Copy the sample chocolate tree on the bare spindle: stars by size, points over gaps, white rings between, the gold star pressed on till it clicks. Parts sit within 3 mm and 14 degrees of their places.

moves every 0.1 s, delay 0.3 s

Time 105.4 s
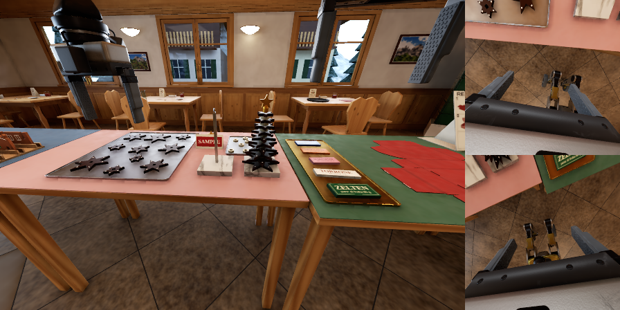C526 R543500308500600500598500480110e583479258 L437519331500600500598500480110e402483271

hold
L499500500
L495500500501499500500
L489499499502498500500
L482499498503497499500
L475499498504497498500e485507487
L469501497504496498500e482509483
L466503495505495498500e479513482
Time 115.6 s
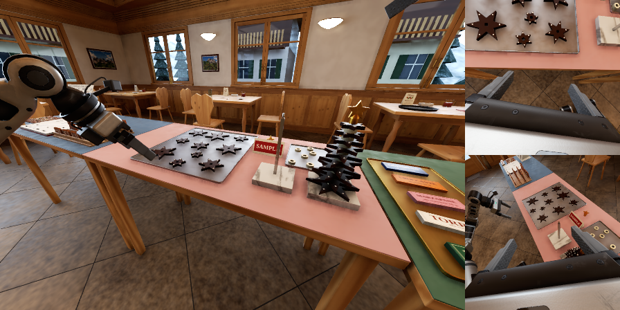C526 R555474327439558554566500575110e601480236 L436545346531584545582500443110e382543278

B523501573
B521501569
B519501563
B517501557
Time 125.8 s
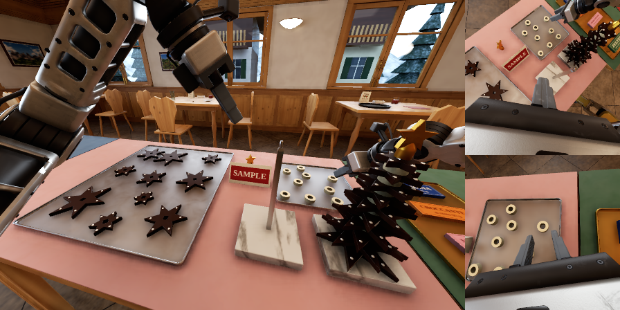C526 R586568354497577564600500505035e616513254 L503517322550584520536501407000e421520310

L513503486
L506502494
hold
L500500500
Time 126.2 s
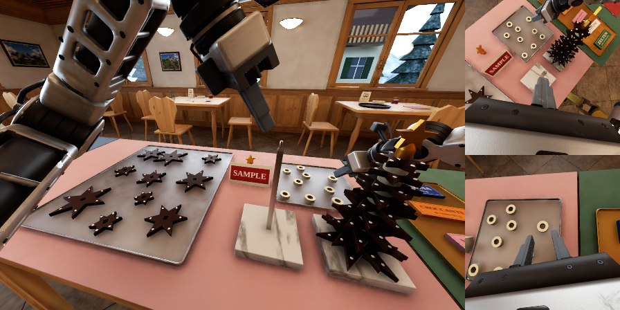C526 R586568354497577564600500505035e616513254 L514517309551584517530500405000e431517312

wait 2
L493504506500500500540
L486508513500499500540
L477512522500496500540
L469515528500494500534
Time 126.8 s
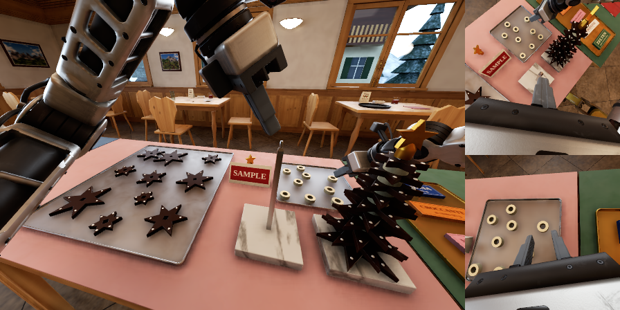C526 R586568354497577564600500505035e616513254 L514518310552584516530500405015e430517312

L464518532500492500500
L462518533500491500500
L462517533500491500500e465515486
L461516533500492500500
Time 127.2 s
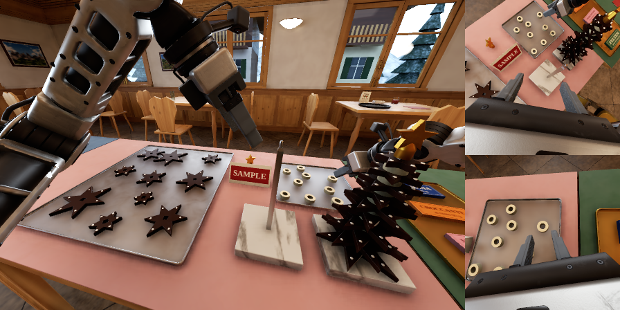C526 R586568354497577564600500505035e616513254 L501524321550584521538500408074e418525310

L461516533500491501500
L461516533500491501500
L461516533501491500500
L460516532501491500500
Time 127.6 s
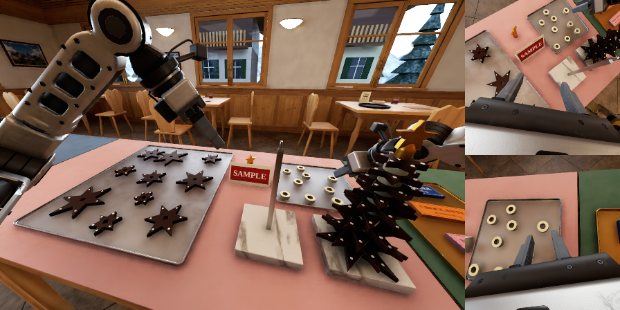C526 R586568354497577564600500505035e616513254 L486531334548584526548500412074e408530305

L460516532500491500500
L461516532500491500500
L461516533500491500500
L461516533500492500500
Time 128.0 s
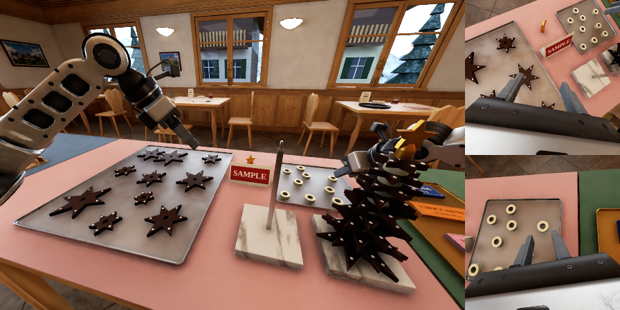C526 R586568354497577564600500505035e616513254 L468538348544584533560500420074e398535298

L461517533500491501500
L462517533500491501500
L463518533501491500500e497501497
L463519534501491500500
